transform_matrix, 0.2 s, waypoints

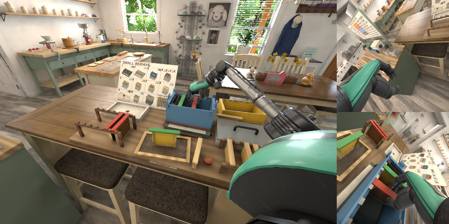R 516 -541 1068, 11 -14 -98, 79 61 1, 21, tips 15 28 125, 24 63 126, 6 64 126, -10 43 56, -22 42 51. L 367 394 1272, 0 0 -100, -100 -1 0, 25, tips 15 -26 125, 24 -67 126, 7 -67 126, -10 -40 66, -21 -39 59. Base. Head -36 32. Camera 90 -52 1419, 67 -49 -56, -58 -81 2
right matrix: -0.598 0.793 0.114 0.516 0.781 0.609 -0.137 -0.541 -0.178 0.008 -0.984 1.068; gripper: 0.021; thumb: 0.015 0.028 0.125; index: 0.024 0.063 0.126; middle: 0.006 0.064 0.126; ring: -0.010 0.043 0.056; little: -0.022 0.042 0.051
left matrix: 0.011 -1.000 -0.003 0.367 -1.000 -0.011 -0.002 0.394 0.002 0.004 -1.000 1.272; gripper: 0.025; thumb: 0.015 -0.026 0.125; index: 0.024 -0.067 0.126; middle: 0.007 -0.067 0.126; ring: -0.010 -0.040 0.066; little: -0.021 -0.039 0.059
base: 0.000 0.000 0.000
head: -0.621 0.558

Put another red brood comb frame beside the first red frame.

right matrix: -0.598 0.793 0.114 0.516 0.781 0.609 -0.137 -0.541 -0.178 0.007 -0.984 1.068; gripper: 0.026; thumb: 0.015 0.027 0.125; index: 0.024 0.067 0.126; middle: 0.006 0.067 0.126; ring: -0.010 0.041 0.058; little: -0.022 0.041 0.052
left matrix: 0.011 -1.000 -0.004 0.367 -1.000 -0.011 -0.002 0.394 0.002 0.004 -1.000 1.272; thumb: 0.015 -0.027 0.125; ring: -0.010 -0.040 0.065
